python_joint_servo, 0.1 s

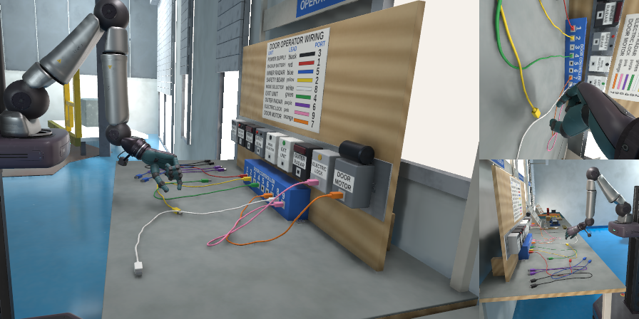R joints 2 43 -7 135 14 -53 -56, 469 -130 73, 26 -69 -68, 94 35 0, 16, tips 15 25 124, 15 69 125, 7 43 74, -10 40 66, -21 39 59. Torso joints 721. Base. Camera 332 -1165 392, 31 93 -21, 95 -31 6
arm.servo_j([0.041, 0.745, -0.115, 2.348, 0.243, -0.927, -0.985])
arm.gripper.move(0.016)
arm.move_thumb(0.015, 0.025, 0.124)
arm.move_index(0.015, 0.069, 0.125)
arm.move_middle(0.007, 0.043, 0.074)
arm.move_ring(-0.010, 0.040, 0.066)
arm.move_little(-0.021, 0.039, 0.059)
torso.move(0.721)
base.move(0.000, 0.000, 0.000)

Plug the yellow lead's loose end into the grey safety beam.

arm.servo_j([0.073, 0.829, -0.117, 2.310, 0.202, -0.970, -0.961])
arm.gripper.move(0.017)
arm.move_thumb(0.015, 0.024, 0.124)
arm.move_index(0.016, 0.069, 0.125)
arm.move_middle(0.007, 0.044, 0.074)
